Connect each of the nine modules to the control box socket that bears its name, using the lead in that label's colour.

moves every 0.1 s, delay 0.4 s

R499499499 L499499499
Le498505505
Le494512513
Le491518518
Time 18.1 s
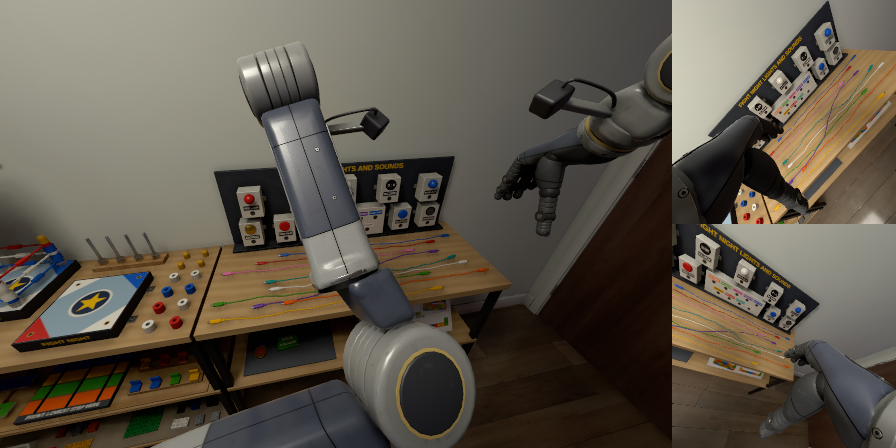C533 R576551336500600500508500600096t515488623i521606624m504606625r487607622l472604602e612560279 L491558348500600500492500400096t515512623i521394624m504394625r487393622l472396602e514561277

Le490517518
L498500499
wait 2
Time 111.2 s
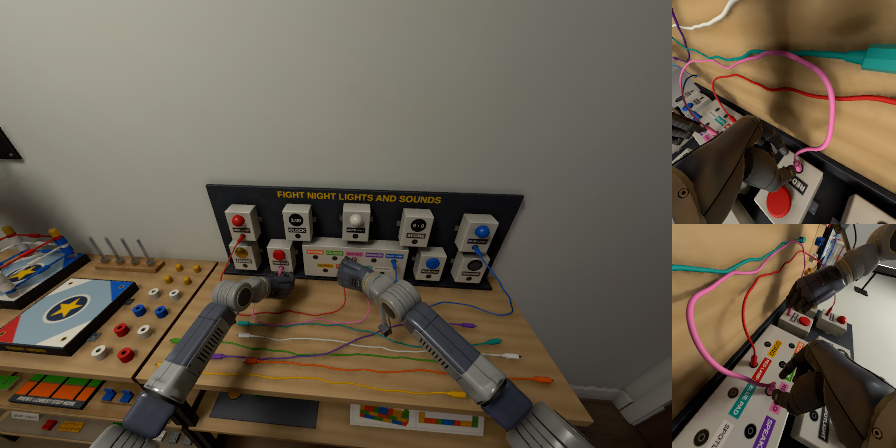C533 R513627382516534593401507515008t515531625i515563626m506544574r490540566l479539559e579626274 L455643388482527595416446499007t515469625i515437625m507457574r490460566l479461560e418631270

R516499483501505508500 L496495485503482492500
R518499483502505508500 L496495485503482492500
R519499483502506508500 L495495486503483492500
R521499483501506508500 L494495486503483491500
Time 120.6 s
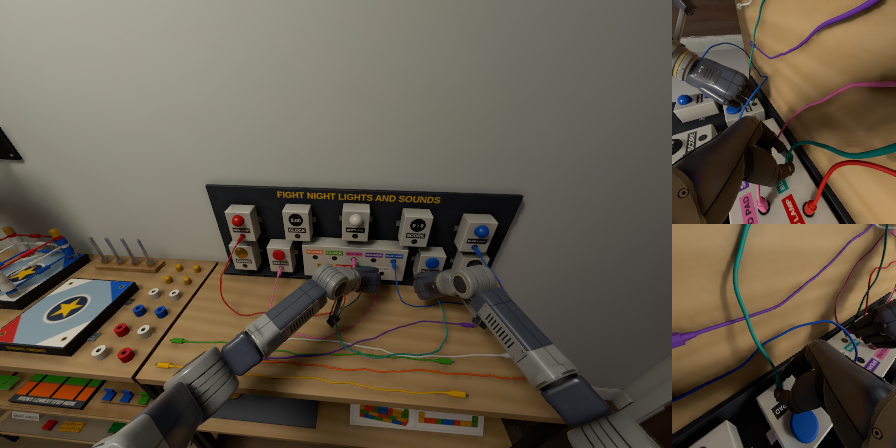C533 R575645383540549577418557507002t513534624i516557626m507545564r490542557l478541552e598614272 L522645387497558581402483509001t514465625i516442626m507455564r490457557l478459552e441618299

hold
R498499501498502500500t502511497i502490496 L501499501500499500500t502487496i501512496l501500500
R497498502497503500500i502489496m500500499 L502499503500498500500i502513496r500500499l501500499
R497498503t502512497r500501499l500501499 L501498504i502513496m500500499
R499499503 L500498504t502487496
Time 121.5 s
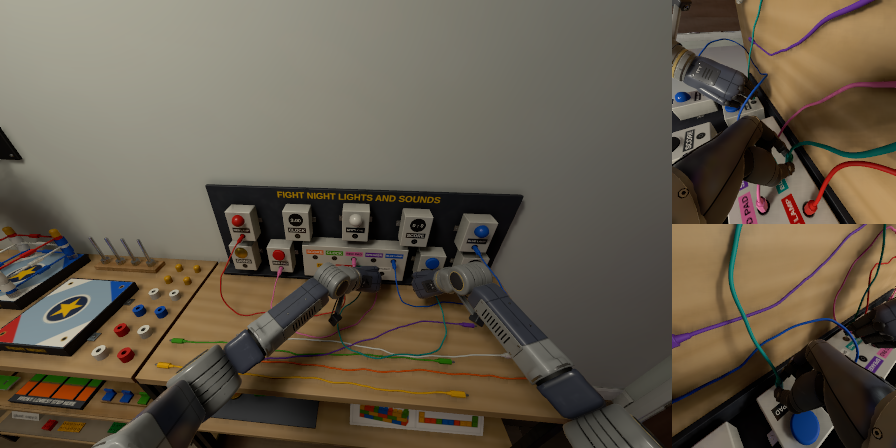C533 R575646384542551575418557507001t513534624i516557626m507545564r490543557l478541552e597613274 L522645388495559581402483507001t514464625i517442626m507455564r490457557l478459552e442617299

R501498506t501515495i502486495 L498500506t501483494i502516494
R502498507501500500500t501517494i502484494 L495500507t501481493i503518493
R502499507t501519493i503482493 L496499508t501479492i504521492
R500499507t501521492i504479491 L498499507501499500500t501477491i503523490
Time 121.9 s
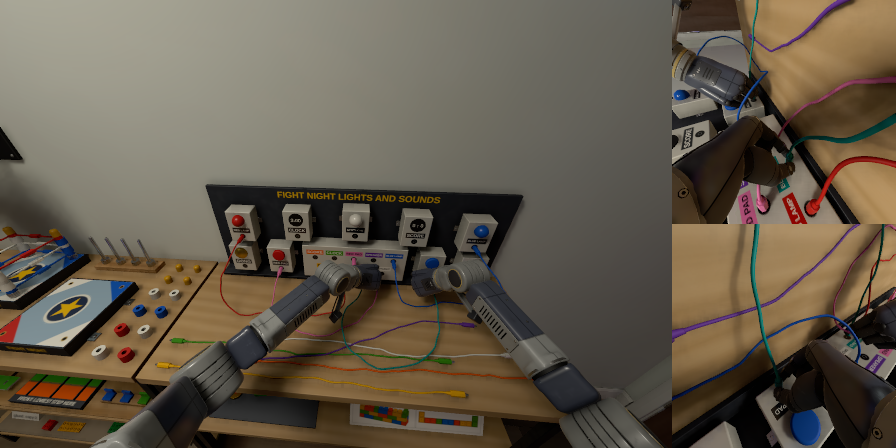C533 R575646386542551575418557507001t514534625i516557626m507545563r490543556l478542551e596612277 L523645391496559581402483507001t516464625i517442626m507455563r490457556l478459551e444616301

Rt501523491i503477490 L499500506t501475490i501525489
hold
Rt500522491
hold
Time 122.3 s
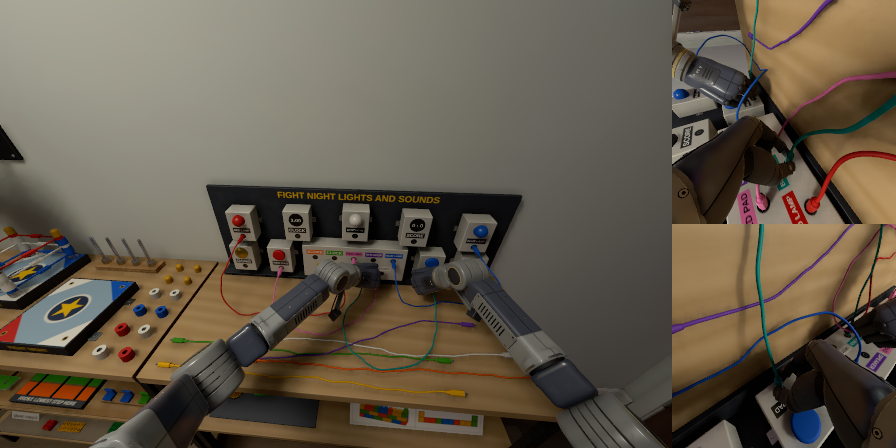C533 R575646388542551575418557507001t515535624i518557626m507545563r490543556l478542551e596611278 L522645392496558581402483507000t516463625i519442626m507455563r490457556l478459551e444615302

hold
R501499502 L499499502500500500500
R500499499t499516495i503483494 L499499499t503477491i502523490l500499500
R500500499t500505498i501494498 L499500499t502484494i501517493m499501502r500501501l500500501
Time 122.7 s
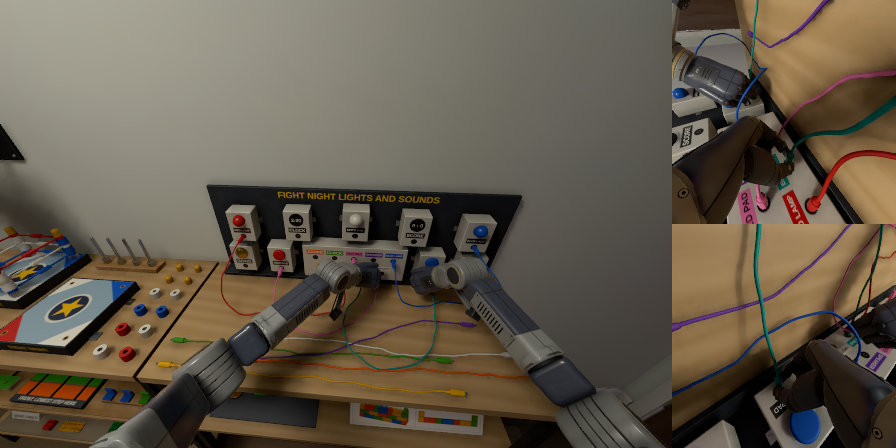C533 R575646389542551575418557507000t515536624i516557626m507545563r490543556l478542551e596611279 L522645393495558581402482507000t514463625i518443626m507455563r490457556l478459551e444615303

R500499500t501499500i500501500 L499499499500500500500t501496498i499505497m499500506r500501504l500501503
Rt501498500i500502500 Lt501505499i498496499m499501510r500502505l501502507
Rt500497500i499503500 Lt502505500i499494500r500502507l501502506
Rt500497500i500503500 Lt502505500m500500506
